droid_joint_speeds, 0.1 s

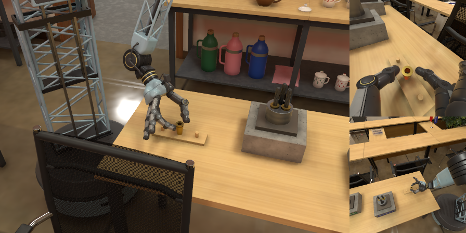R joints -42 76 -21 121 12 -64 118, 685 177 64, 82 11 -57, 14 -99 0, 39, tips 0 -33 176, 30 123 158, 0 30 178, -30 124 157. Torso joints 730. Camera 1477 -339 822, -67 42 -61, 54 84 -1

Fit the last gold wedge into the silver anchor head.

[0.00, 0.00, 0.00, 0.00, 0.00, 0.00, 0.00, 0.74, 0.000, 0.000, 0.000, 0.000, 0.000, 0.000, 0.000, 0.000, 0.000, 0.000, 0.000, 0.000, 0.000]
